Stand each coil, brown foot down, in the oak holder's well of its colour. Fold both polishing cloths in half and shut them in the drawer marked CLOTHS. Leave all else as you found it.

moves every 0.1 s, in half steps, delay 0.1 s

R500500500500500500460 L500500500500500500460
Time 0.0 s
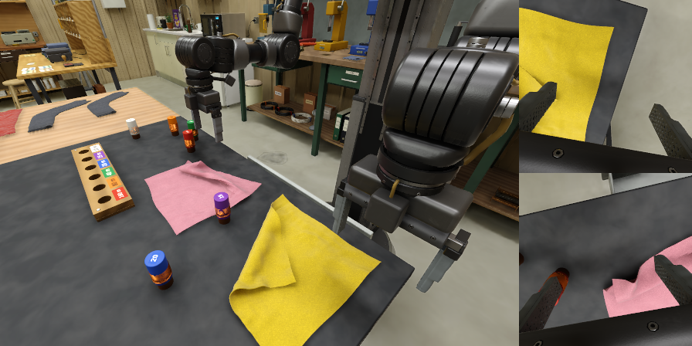C535 R459577410500600500565500424110e515529463 L538571300500600500565500424110e591524356

R498498512498506502460 L507498507495498505460
R492498533497514504460 L518494518487496512460
R486496562493522507460 L532488532480494519473
R481494583491526509472 L544482545477494523500
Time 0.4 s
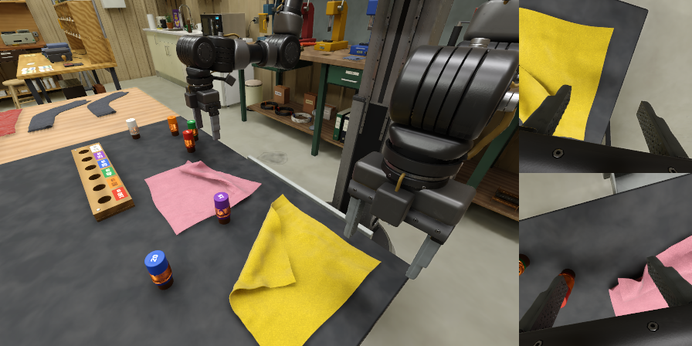C535 R458577413498600499561500421087e516530465 L540571302495600495567499425071e594526359

R477492600491528509500 L554480556475492525500
R472492611493528509500 L562478561473492526500
R471492617493530511500 L562480559473492526500
R471492617496530513500 L555480551475494525500
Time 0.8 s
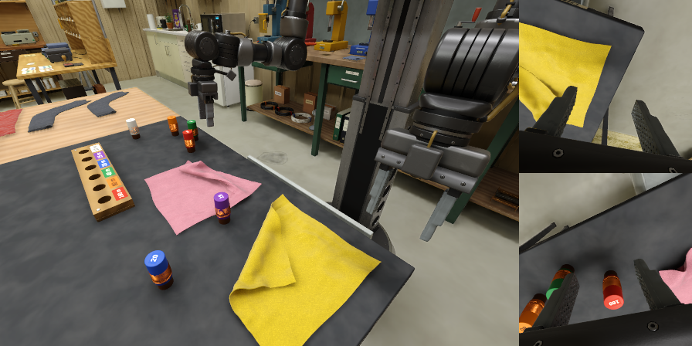C535 R454575432492599494546498411066e523533474 L550567312480596478570499429066e611533376

R471492619496532513500 L546484542479494523500
R471492617496532513500 L535486534482494520500
R469494617496532515500 L521490521488496514500
R469492617498532514500 L509496509
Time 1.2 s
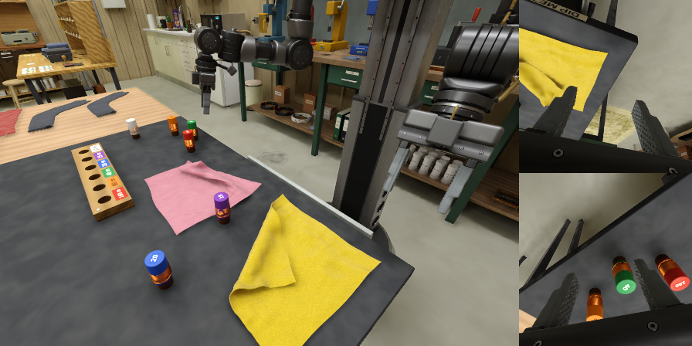C535 R448573455482598493526498404066e530534482 L558564320467588465573500432066e627535392

R469492617500532514500
R469490617500534514500 L500502500
R471492621502532514500
R471492621502532514500
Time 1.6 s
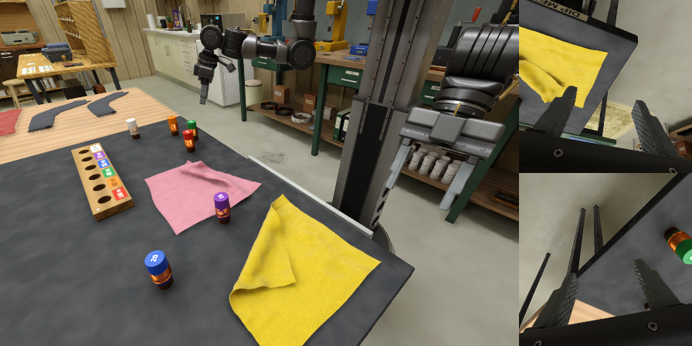C535 R443572477472596497506498400066e534535485 L559563320466587464573500432066e630534395

R471492621502530514500
R469492621504530514500
R472492612504528512500 L500500498
R473490604504528512500
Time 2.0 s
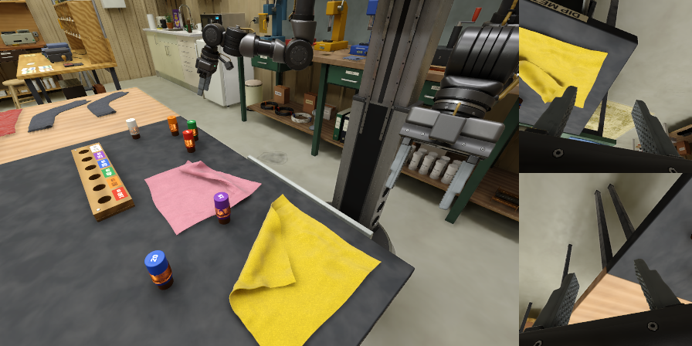C535 R438571497465594503488499401066e533535485 L559563321466587463573500432066e630534394

R479494587503524510500
R485494569503518508500
R492496545502510504500
hold
